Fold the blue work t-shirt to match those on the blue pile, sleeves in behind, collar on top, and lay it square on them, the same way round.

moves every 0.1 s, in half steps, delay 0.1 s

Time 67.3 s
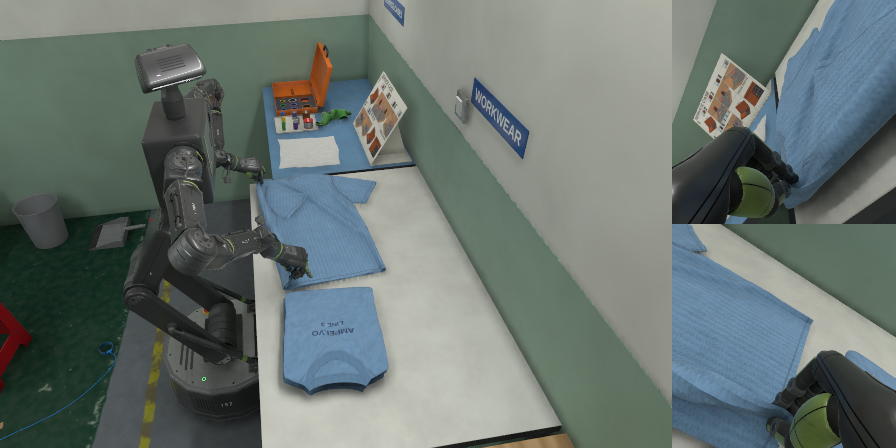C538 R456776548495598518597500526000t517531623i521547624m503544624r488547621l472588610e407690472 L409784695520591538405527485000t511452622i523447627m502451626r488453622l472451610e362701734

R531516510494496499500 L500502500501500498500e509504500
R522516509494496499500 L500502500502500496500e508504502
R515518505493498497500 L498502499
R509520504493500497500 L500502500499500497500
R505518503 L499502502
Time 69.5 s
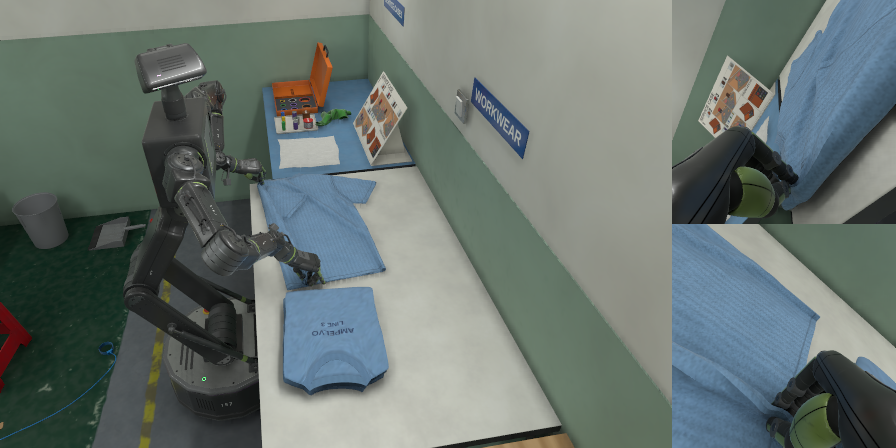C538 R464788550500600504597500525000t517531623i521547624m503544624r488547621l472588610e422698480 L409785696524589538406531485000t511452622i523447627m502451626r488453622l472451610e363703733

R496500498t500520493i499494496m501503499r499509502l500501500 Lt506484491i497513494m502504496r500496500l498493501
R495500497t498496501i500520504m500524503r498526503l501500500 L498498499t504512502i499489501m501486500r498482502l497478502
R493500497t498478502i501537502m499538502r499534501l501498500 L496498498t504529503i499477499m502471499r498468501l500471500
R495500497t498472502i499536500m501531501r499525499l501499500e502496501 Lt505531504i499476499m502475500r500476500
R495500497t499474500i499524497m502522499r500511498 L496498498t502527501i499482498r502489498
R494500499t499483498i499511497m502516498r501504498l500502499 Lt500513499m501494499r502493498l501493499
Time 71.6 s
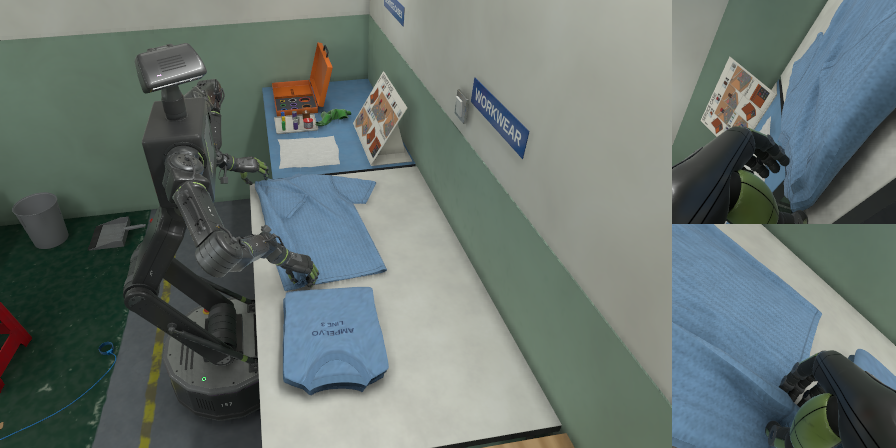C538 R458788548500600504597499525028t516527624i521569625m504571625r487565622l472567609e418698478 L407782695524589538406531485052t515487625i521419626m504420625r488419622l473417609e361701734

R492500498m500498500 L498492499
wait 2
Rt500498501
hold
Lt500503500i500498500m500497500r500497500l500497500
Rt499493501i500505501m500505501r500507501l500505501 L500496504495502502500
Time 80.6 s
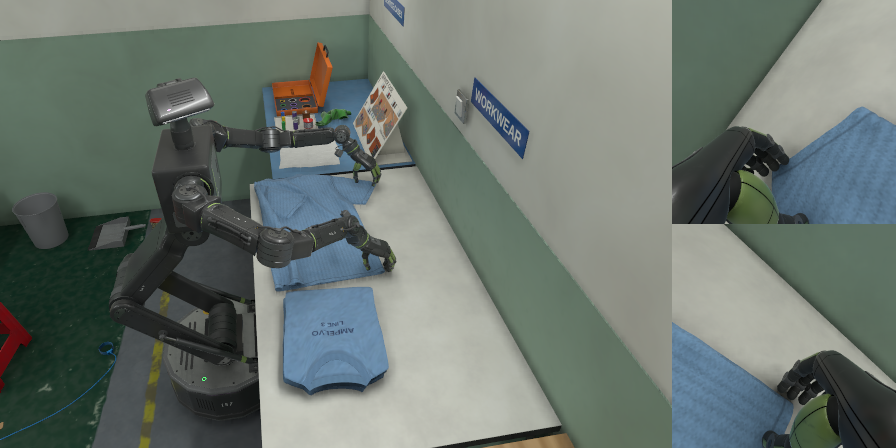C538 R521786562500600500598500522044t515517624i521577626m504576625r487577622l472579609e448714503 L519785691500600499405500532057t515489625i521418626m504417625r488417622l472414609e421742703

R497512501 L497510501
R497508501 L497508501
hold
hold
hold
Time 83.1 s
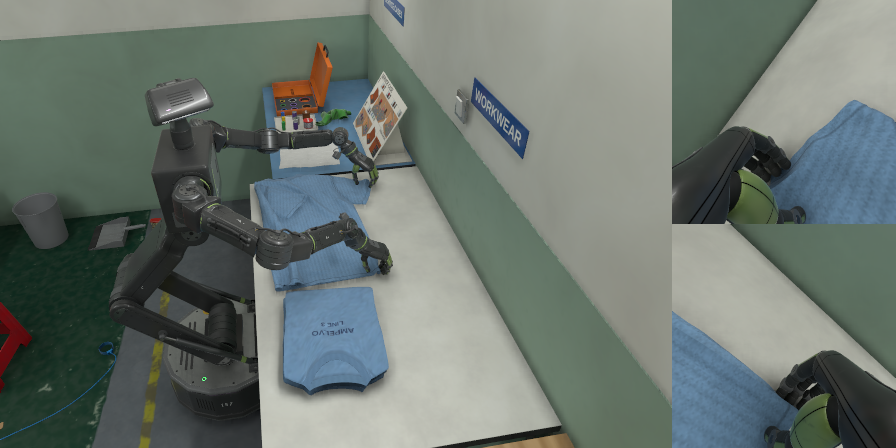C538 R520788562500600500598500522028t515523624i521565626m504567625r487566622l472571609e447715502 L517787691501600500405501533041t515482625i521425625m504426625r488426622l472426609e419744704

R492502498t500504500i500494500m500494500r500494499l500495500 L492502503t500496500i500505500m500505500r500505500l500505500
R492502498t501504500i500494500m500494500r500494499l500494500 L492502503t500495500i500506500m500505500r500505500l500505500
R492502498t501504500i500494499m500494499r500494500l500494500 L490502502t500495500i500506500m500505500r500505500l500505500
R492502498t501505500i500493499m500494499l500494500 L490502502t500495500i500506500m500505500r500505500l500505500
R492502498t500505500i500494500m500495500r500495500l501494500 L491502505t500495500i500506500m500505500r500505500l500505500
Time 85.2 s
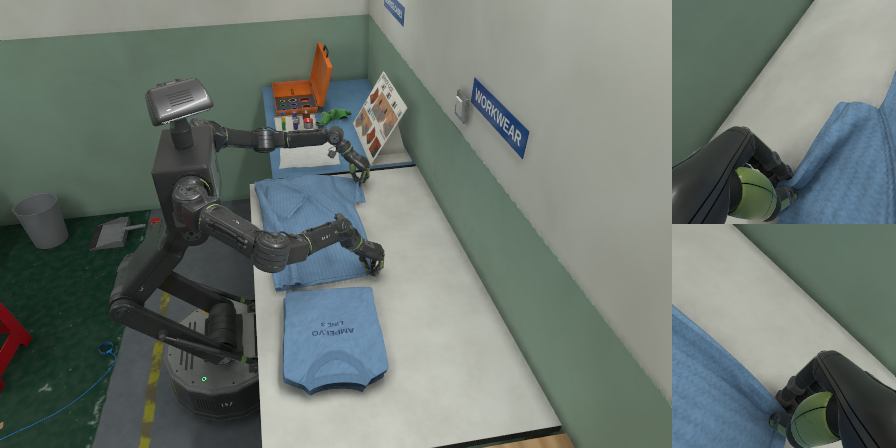C538 R516788561500600500598500522000t515537625i521550626m502548626r488547622l472549610e445715499 L513787693501600500405501532000t515460625i522447626m504449626r488453621l473451609e415745708

Li497525488m501512494
hold
hold
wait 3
R496496498
hold
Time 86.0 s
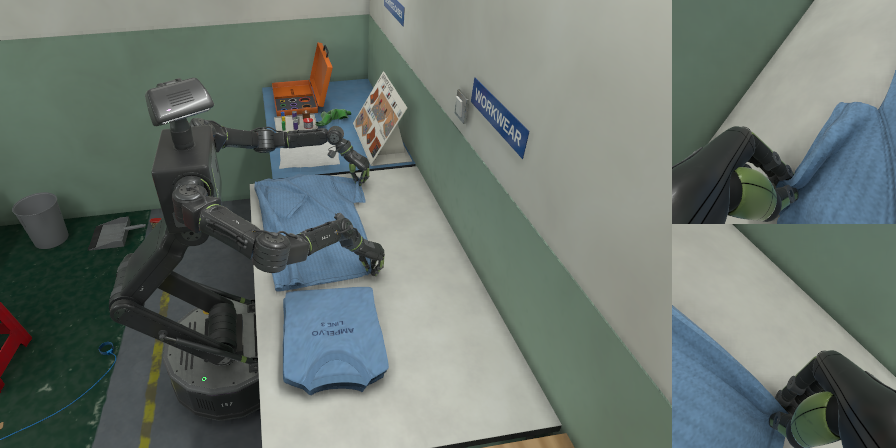C538 R516788561500600500598500522000t515537625i521550626m502548626r488547622l472549610e445715499 L512787693501600500405501532000t516461625i522447626m506449626r488453621l473451609e414745708

hold
hold
R497496501501500498500 L498490499
R497492501502500496500 L496482500502502496500
R496490500501500494500 L496474500501502494500
R496490500501498494500 L494474499501500494500
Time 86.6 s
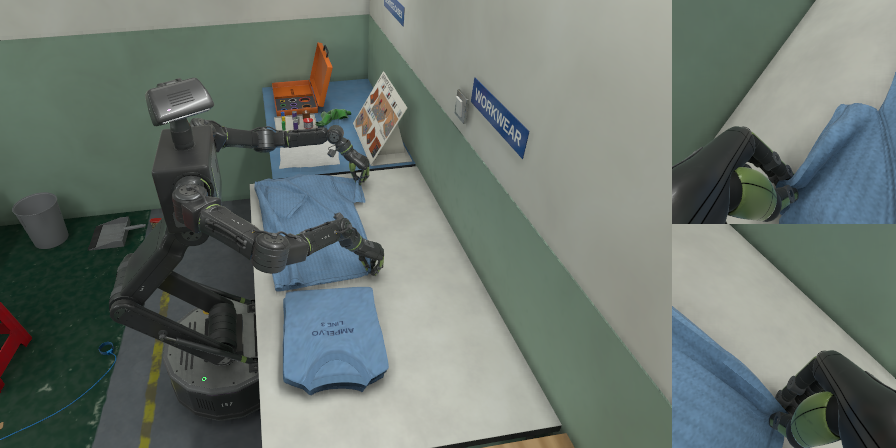C538 R516787561502600500598498522000t515537625i521550626m502548626r488547622l472549610e445715498 L512784693502600501406502533000t516461625i522447626m507449626r488453621l473451609e413744709

R496490498501500494500 L492472498501500494500
R495488497502500492500 L490470497501500494500
R492488498502500492500 L487466496501500494500
R492486498502500492500 L482466496502500492500
R490486497503500490500 L478464496502500492500
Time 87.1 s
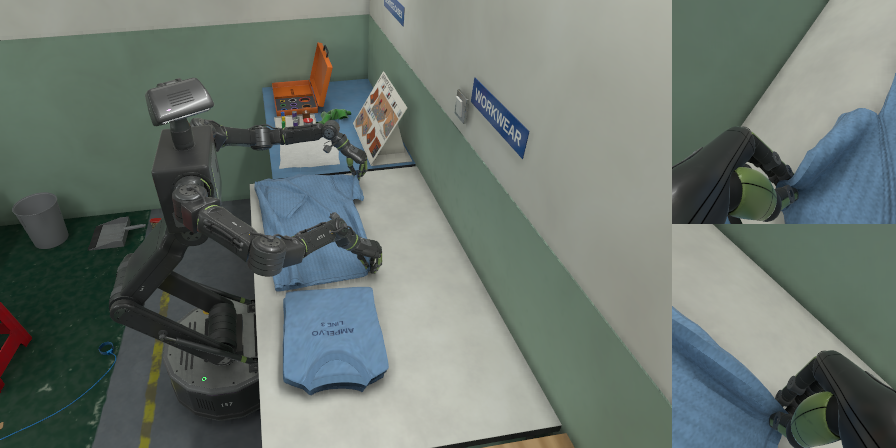C538 R515784561509600501597491522000t515537625i521550626m502548626r488547622l472549610e442715495 L510777693508600502406507533000t516460625i522447626m507449626r488453621l473451609e409744713

R490486497503500490500 L474464494502500492500
R487486498503500490500 L470462492503500490500
R486486497503500490500e488498488 L466464492503500490500
R484486497503500488500e486500487 L460464492501500489500
R484486497503500488500e485504486 L456466490501500489500
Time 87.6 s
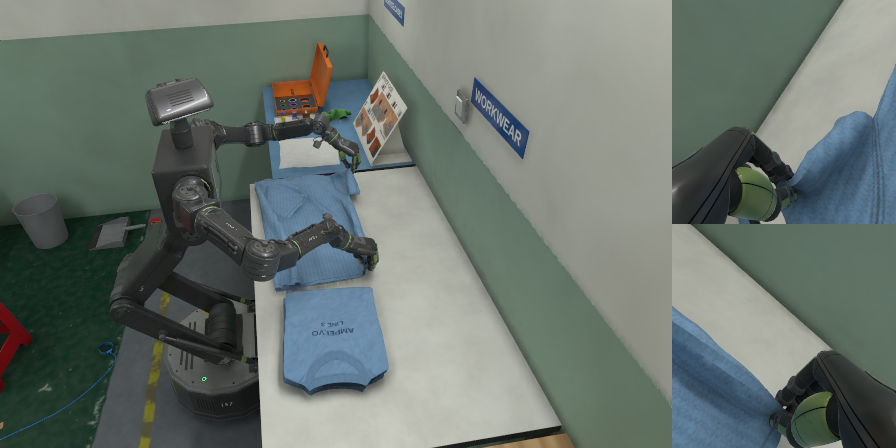C538 R513781561518598504596481522000t515537625i521550626m502548626r488547622l472549610e438716491 L503767691517598504407515533000t516460625i522447626m507449626r488453621l473451609e400743719

R480488495503500488500e483506485 L452468490503500490500
R478490494502500487500 L448472488503500490500
R478490496502500487500 L443476485503502490500e448484528
R478490496503500488500 L439480484501502489500
R476492495504498487500 L436484485501500489500
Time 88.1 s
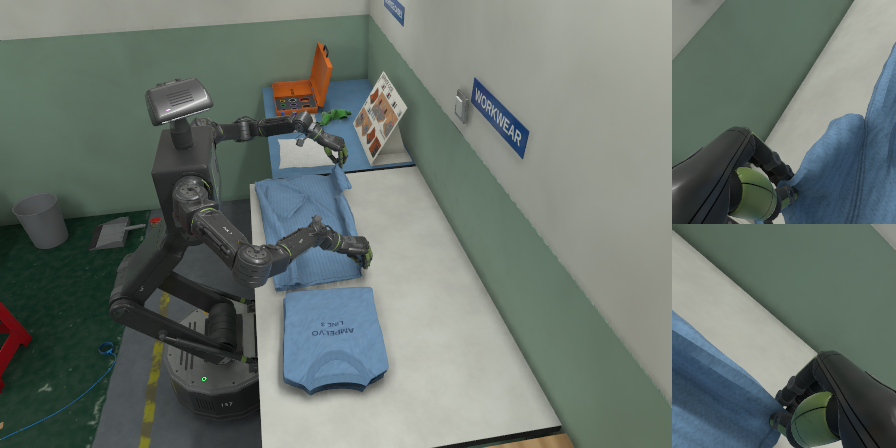C538 R509778560529596506593471521000t515537625i521550626m502548626r488547622l472549610e434717488 L491760688527596506409523534000t516460625i522447626m507449626r488453621l473451609e390740725

R477492493503498486500 L435488486502500487500
R477496493502500487500 L436494485503500488500
R478498496503500488500 L438500486503500490500
R478498496504500487500 L438504486503500490500
R478500496504500487500 L438508486503502490500
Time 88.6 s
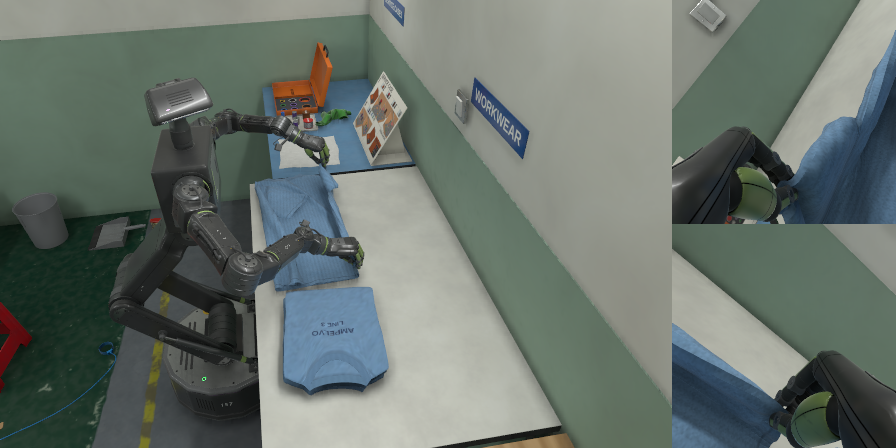C538 R502777558541591509588458521000t515537625i521550626m502548625r488547622l472549610e427720483 L473758684538592509412533534000t516460625i522447626m507449626r488453621l473451609e369732732

R478502494502500487500 L443512485502502487500
R478502494502500487500 L444516486502500487500
R479502497503500488500 L451520487503500490500
R484504497503500488500 L454522489502500492500
R487506496503500490500 L461524490502500492500
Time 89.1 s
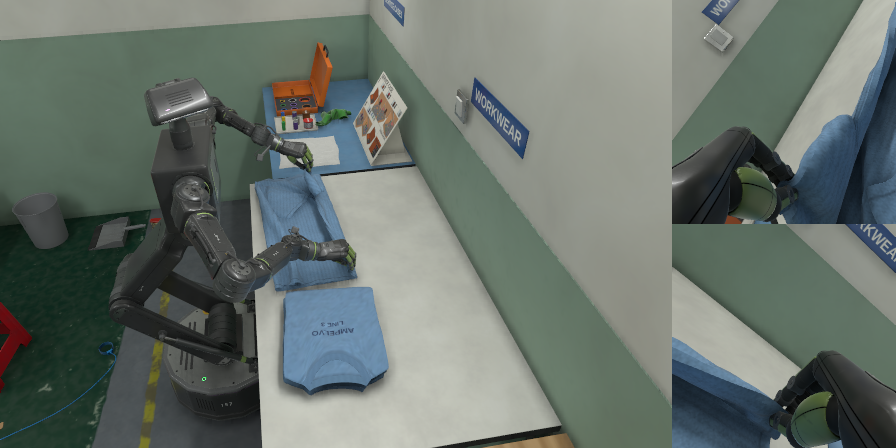C538 R498777557551585511583448519000t515537625i521550626m502548625r488547622l472549610e423723481 L459762681547587511416541535000t516460625i522447626m507449626r488453621l473451609e359720735

R488506497502500492500 L465526490502502492500
R490506497 L470526492
R492506498501500498500 L476524495
R492506498 L482524496
R494504499 L484526497
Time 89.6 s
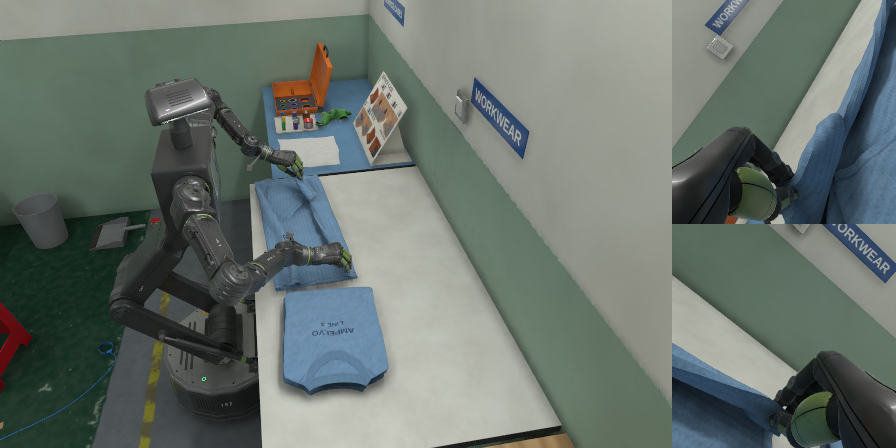C538 R495779556556582513580443518000t515537625i521550626m502548625r488547622l472549610e421725480 L450770679552585512418545536000t516460625i522447626m507449626r488453621l473451609e357712735

R496504500 L487524498
R496504498 L490524497
R498504499 L494520499
R498504499 L496518500
R498504499 L498516499
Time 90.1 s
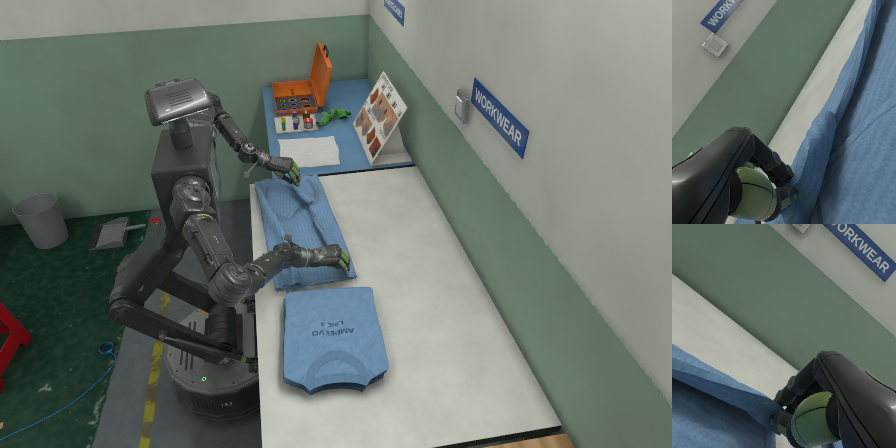C538 R494780556556582513580443518000t515537625i521550626m502548625r488547622l472549610e421725480 L448776678552585512418545536000t516460625i522447626m507449626r488453621l473451609e356716735

L498514499
R500500500 L500508500
R500500500
L500498500
L500498500498500499500
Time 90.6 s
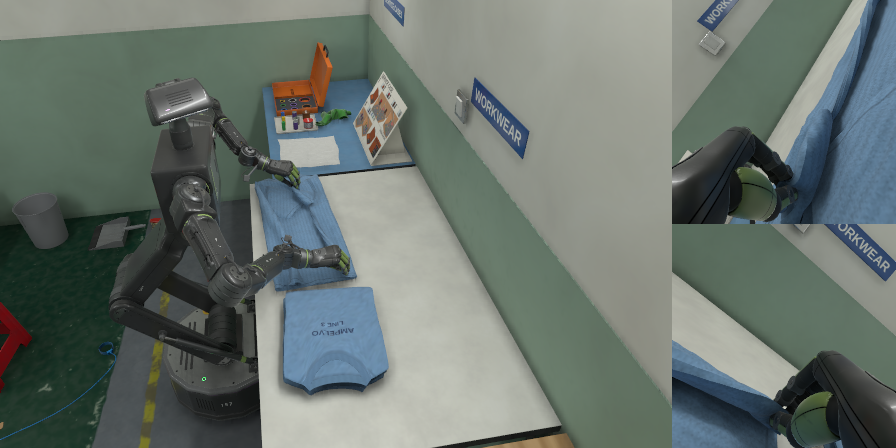C538 R494781556556582513580443518000t515537625i521550626m502548625r488547622l472549610e421725480 L447780678552585512418545536000t516460625i522447626m507449626r488453621l473451609e355719734

hold
hold
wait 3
R502498501
hold
hold
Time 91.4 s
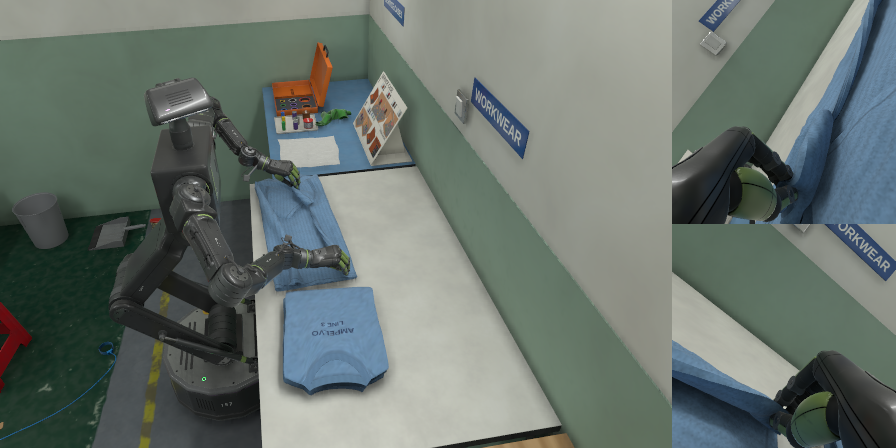C538 R494781556556582513580443518000t515537625i521550626m502548625r488547622l472549610e421726480 L447780678552585511418545536000t516460625i522447626m507449626r488453621l473451609e355719734

hold
R496500498
R490502497 L500500500501500503500
R487504496 L499502502500500504500
R485504495 L499502502499500506500
R482506496 L499502502499500506500
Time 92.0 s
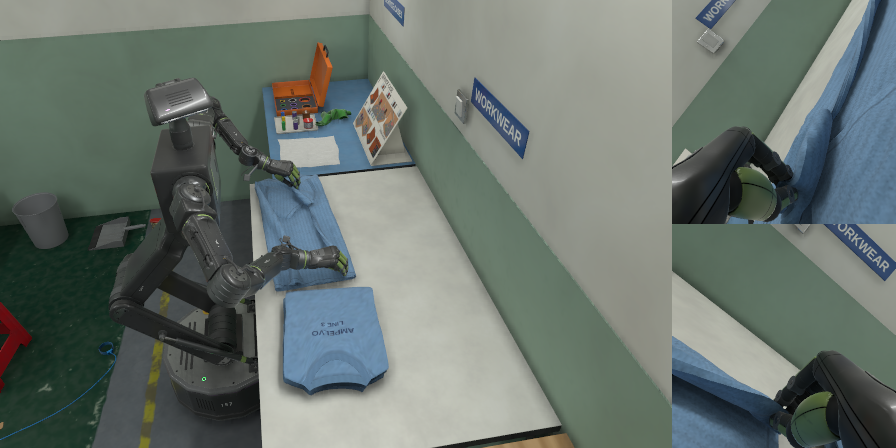C538 R491782556556582513580443518000t515537625i521550626m502548625r488547622l472549610e420726479 L447780679549586511417543535000t516460625i522447626m507449626r488453621l473451609e356719734

R482506496 L500502500497500505500
R487504496 L502502501498500504500
R490502497 L502502501498500504500
R494502499
hold
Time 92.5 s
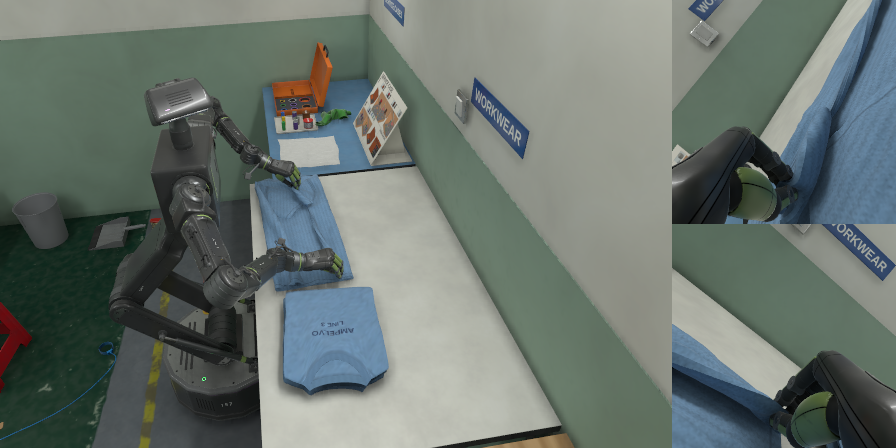C538 R488783555556582513580443518000t515537625i521550626m502548625r488547622l472549610e418726479 L447781679546588510415540535000t516460625i522447626m507449626r488453621l473451609e356719734

hold
R500498500
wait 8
Rt505536481i497478489m503490494r499501500l500501500 L499498502t504463480i497524489m498511494r500499500l499499500
R498498499t502522491i499491496m502500498r499508501l497509501 Lt502478490i499510496m498501497r499490502l498492502
Rt500494499i500515501m501520500r499522502l497519502 L497498501502500501500t500506499i500488500m499481501r499476502l497479502
R498498499t499476500i500528500m500531500r499532501l501531500 L498498499501500503500t500525500i499474499m500476501r499469500l499473500
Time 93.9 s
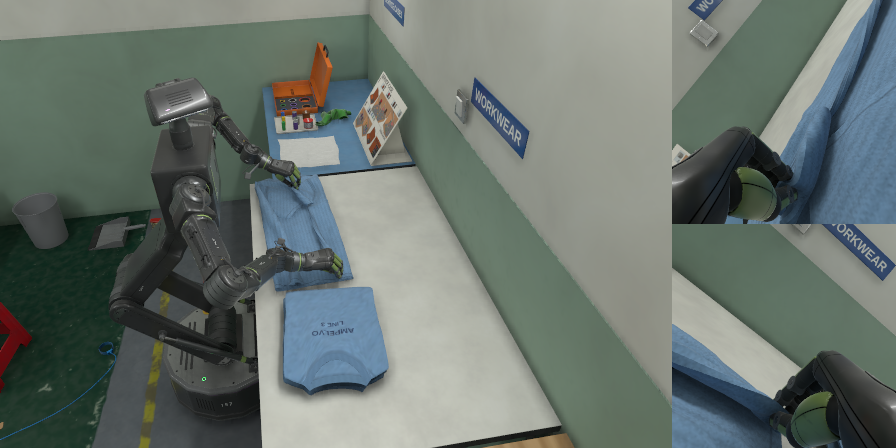C538 R488783555556582513580443518000t515538624i522552626m503550625r487551622l471554610e418726478 L447781679546588510415540535000t515459624i522446627m503448625r487447623l471446610e356718734

R498496499t500472500i499527499m501528500r500521499 L500496500t500531500i499474498m501473499r501476499l501480499
R496496498t500480500r501508498 L499496502499500502500t500523501m500485499r501489498l501489499
R496496500t500493500m500504500r501505499l501505498 L496496503498500504500t500508500i500494499r501496499l502493499
R496498500l500502499 L497496501498500504500i500499500m500499500
R496498500t500501500 L499494502500500504500
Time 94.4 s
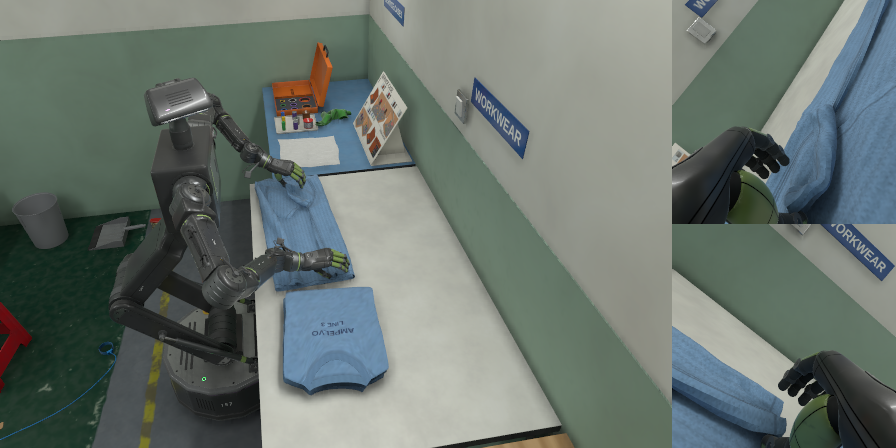C538 R487783555556582513580443518053t515512624i521580625m504581626r487578622l473582609e417725478 L446780679544589510414538535053t515488624i521419625m504419625r488420621l472419610e357716735

R495496497t500501500 L498494504500500504500
R495496497 L498494504498500504500l500499500
R494496499 L496494503497500505500
R494496499 L498494504499500506500
R492496498 L498492504499500506500
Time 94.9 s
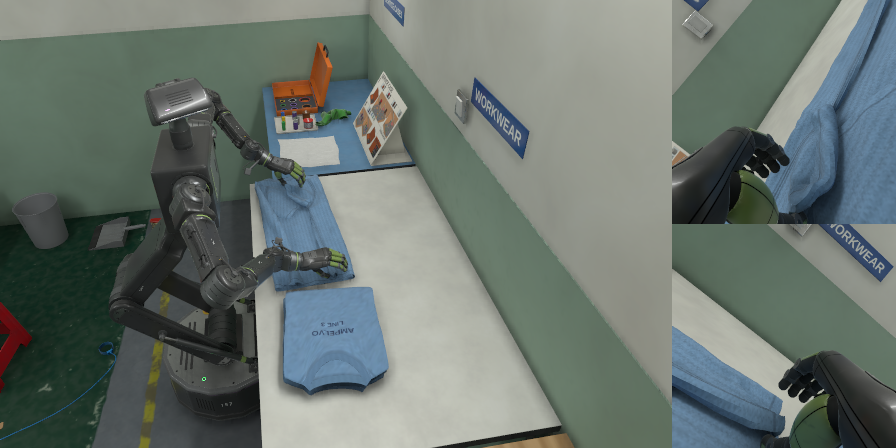C538 R486782554556582513580443518052t515513624i521581625m504580626r487580622l472583609e416725477 L446779680539591509413535534053t515487624i521419625m504419625r488419621l472417609e357711735

R491498500 L498492504499500506500
R489498499 L496492503499500506500
R487496498499500502500 L496492505498500508500
R484496497 L497492507497500510500
R482496496498500504500 L497490507497500510500
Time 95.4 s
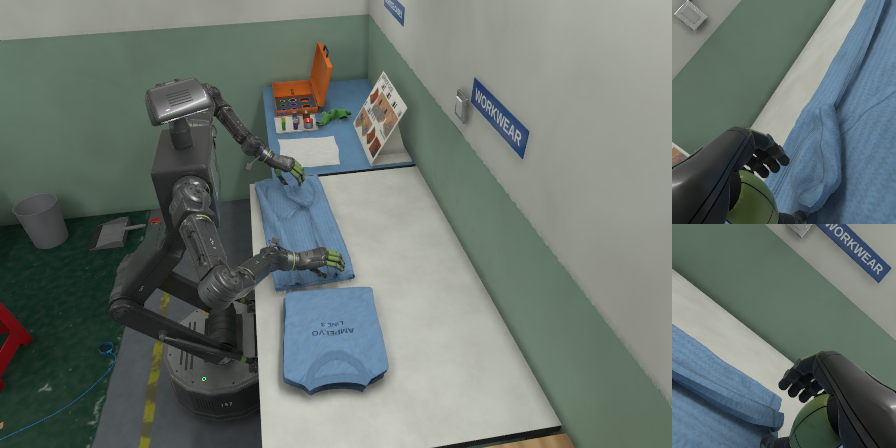C538 R483781554555582513580443518052t515513624i521581625m504580626r487580622l472583609e414724476 L445777681533594507410529534053t515487624i521419625m504419625r488419621l472417609e359705735

R479496497 L497488507498500513500
R479494497500500504500 L497486507498500513500
R481494498499500506500 L496486509497500512500
R486494497498500508500 L497484507497500512500
R487494498498500508500 L497484505498500513500
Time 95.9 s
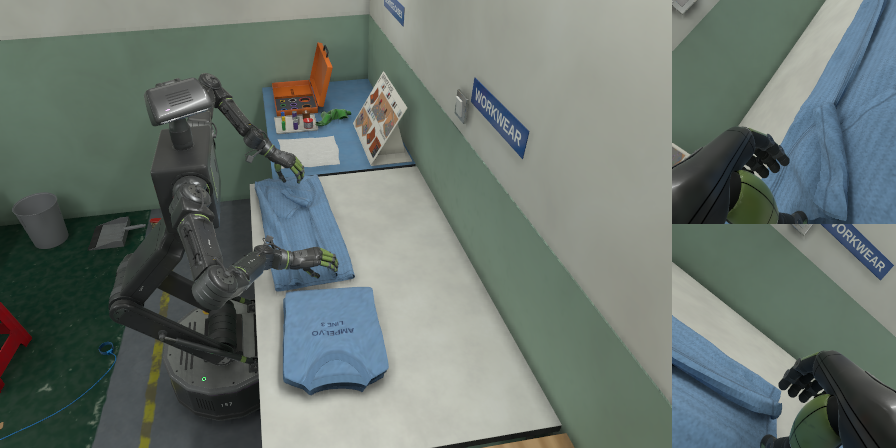C538 R477780553552585512583447519052t515513624i521581625m504580626r487580622l472583609e412722475 L443774683523597505408520533053t515487624i521419625m504419625r488419621l472417609e362693734

R492490498499500506500 L500484504498500513500e516452490
R496488498498500508500 L502480505497500510500
R498484499497500510500 L504476506497500510500
R497476501497500510500 L504474506497500510500
R500470500497500512500 L506472505497500510500
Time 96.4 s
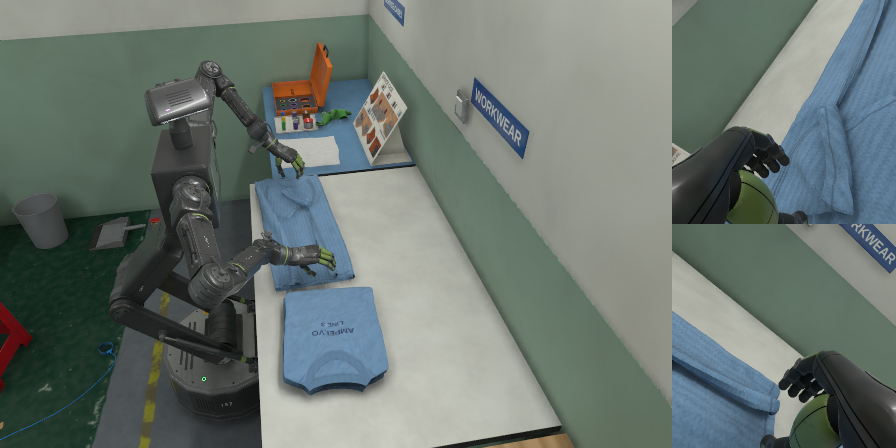C538 R475778553545589510586453520052t515513624i521581625m504580626r487580622l472583609e410720474 L443770685513599503406512533053t515487624i521419625m504419625r488419621l472417609e366681730

R501468498497500512500 L509470504497500510500
R500466500497500514500 L509468504499500511500
R500464500497500514500 L509468504499500511500
R502460501497500514500 L511466505497500510500
R500462500497500516500 L509468504497500510500
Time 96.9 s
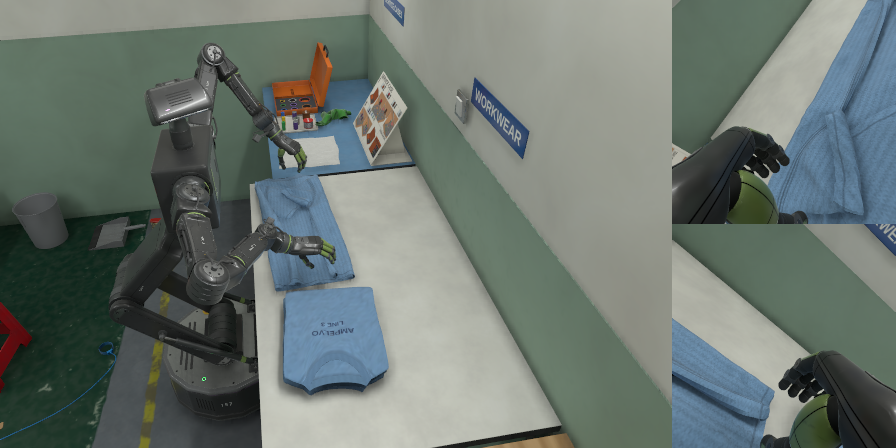C538 R475769553533594507592466521052t515513624i521581625m504580626r487580622l472583609e409715473 L445761686503600501406503533053t515487624i521419625m504419625r488419621l472417609e376656714

R500468500497500512500 L508474506
R500476500498500508500 L507478503498500504500
R501480503498500508500 L505480503498500504500e510478471
R501482503498500508500 L503484504498500504500e499490488
R499486502 L501490503498500504500e495498497
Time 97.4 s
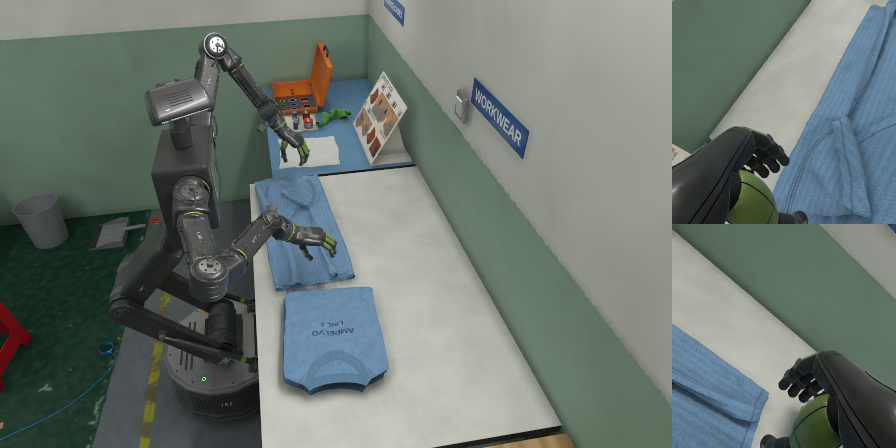C538 R475762553523597505595476522052t515513624i521581625m504580626r487580622l472583609e411713474 L447754686498600499406498533053t515487624i521419625m504419625r488419621l472417609e380647704

Re503490499
hold
hold
hold
R500498500
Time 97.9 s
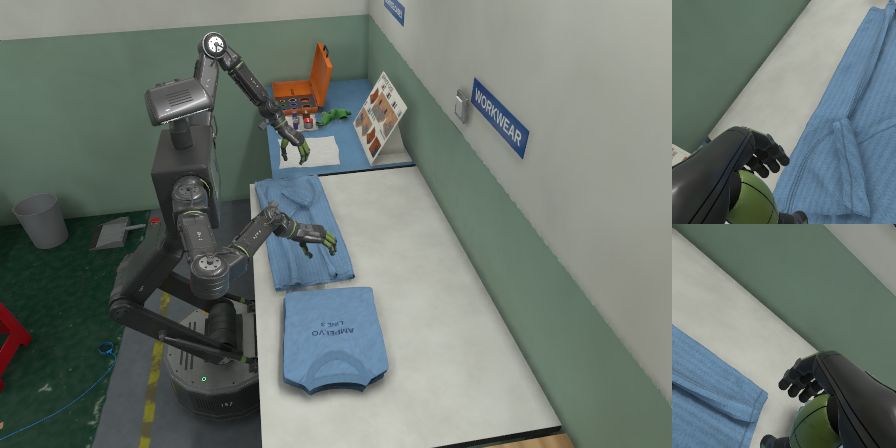C538 R475761553522597505595477522052t515513624i521581625m504580626r487580622l472583609e411712474 L448753686497600499406497533053t515487624i521419625m504419625r488419621l472417609e380647704

L500498504501498498500
L502494510502496496500
L502490519502496492500
L503486530503494488500
L505484540503490486500
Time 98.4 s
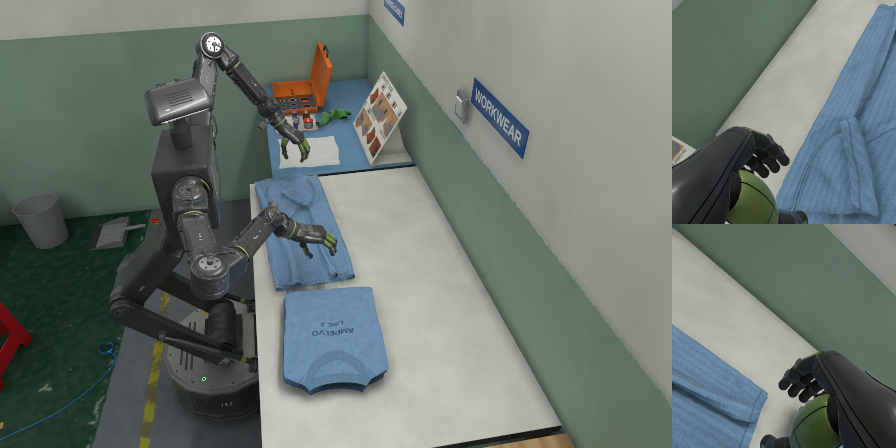C538 R475761553522597505595477522052t515513624i521581625m504580626r487580622l472583609e411712474 L448752690502600500405502530053t515487624i521419625m504419625r488419621l472417609e376648706

L505482549504486482500
L502482555505484480500
L498484559505484480500
L495488560505484480500e436542536
L493496556504482482500e434554539
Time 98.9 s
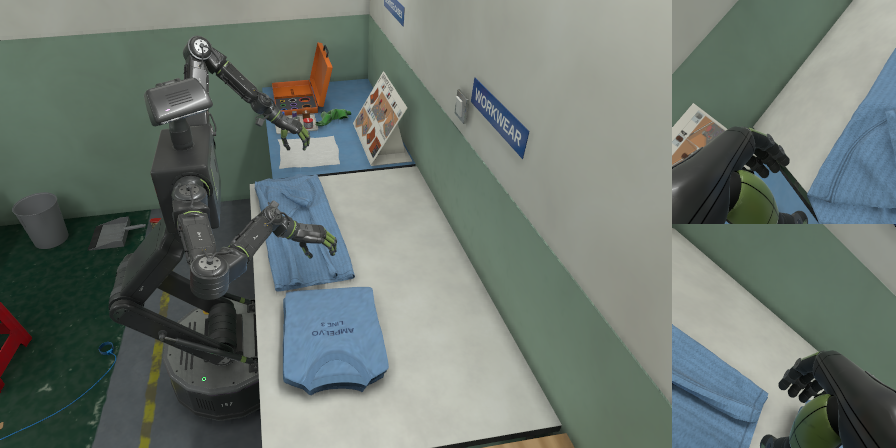C538 R475761553522597505595477522052t515513624i521581625m504580626r487580622l472583609e411712474 L449748704518598505403517518053t515487624i521419625m504419625r488419621l472417609e363654713

L491506551504484487500e438564541
L492514540503486488500e445572540
L493524528502488492500e454582540
L497534512e466590539
L502540496e478592536
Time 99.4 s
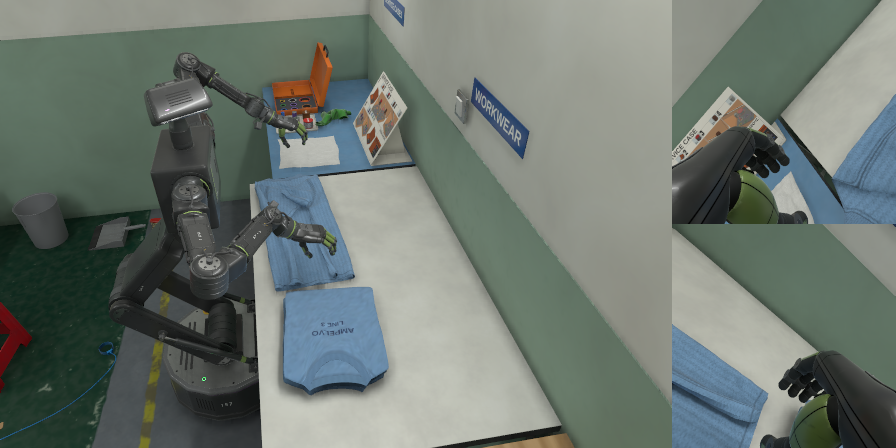C538 R475761553523597505595477522052t515513624i521581625m504580626r487580622l472583609e411712474 L447752715528596510404527505053t515487624i521419625m504419625r488419621l472417609e347672724

L510544480501504503500e492596534
L515544460500510504500e510594529
L520542445501516507500e525588526
L523538435505524509500e539580521
L523532429506528510500e549568517
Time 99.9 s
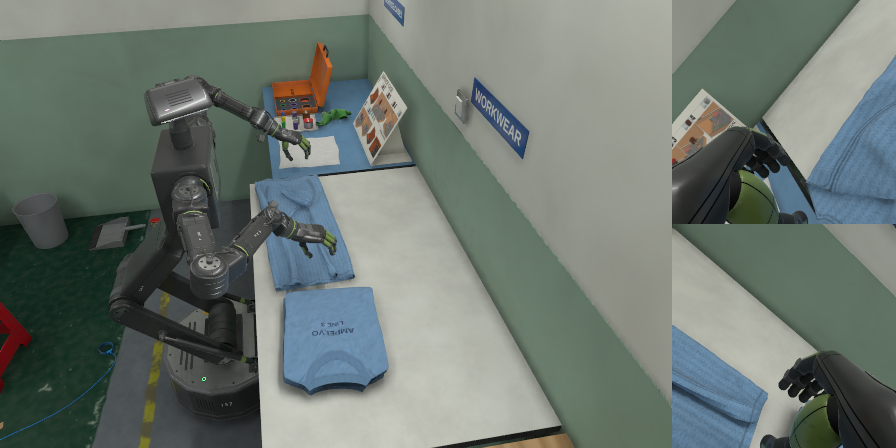C538 R475761553522597505595477522052t515513624i521581625m504580626r487580622l472583609e411712474 L451765704523597507404522517053t515487624i521419625m504419625r488419621l472417609e350702734

L521526424507532508500e555558511
L520518423510534507500e557552510
L515512423512536508500e562544506
L512506430512536508500e562528501
L510504438513534506500e560514500
